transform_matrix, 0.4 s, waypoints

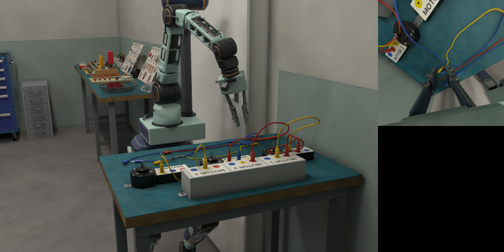R 462 176 946, -4 26 -96, -47 -86 -21, 22. Base. Camera 1827 -480 1333, -92 30 -26, 32 95 -2
matrix: 0.884 -0.466 -0.041 0.462 -0.441 -0.859 0.259 0.176 -0.156 -0.211 -0.965 0.946; gripper: 0.022
base: 0.000 0.000 0.000

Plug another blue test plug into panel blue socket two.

matrix: 0.633 -0.702 -0.325 0.382 -0.525 -0.698 0.486 0.228 -0.569 -0.137 -0.811 0.904
